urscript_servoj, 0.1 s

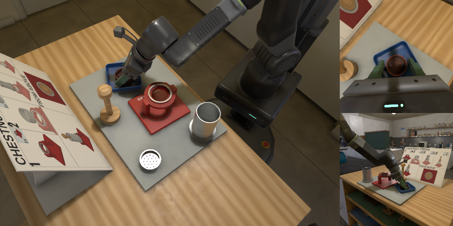R joints 28 28 103 -39 27 -113, 464 -346 39, 24 -46 -85, -89 -46 0, 69. Torso joints 391. Camera 823 82 700, -44 -28 -85, -63 78 7
servoj([0.4900, 0.4880, 1.8050, -0.6892, 0.4768, -1.9792])
rq_move(96)
set_torso([0.391])

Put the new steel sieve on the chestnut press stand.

servoj([0.4897, 0.4810, 1.7987, -0.6729, 0.4861, -1.9962])
